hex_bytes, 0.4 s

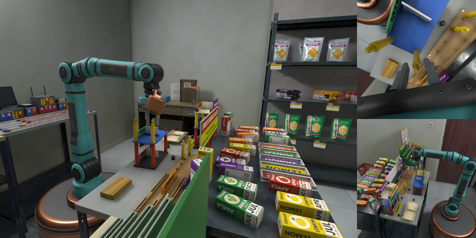R -117 231 864, 0 100 0, 91 0 41, 34. Base. Camera 458, 0 24 97, 100 -1 0

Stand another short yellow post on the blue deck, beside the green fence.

9F09C978E800800800B0C800800800
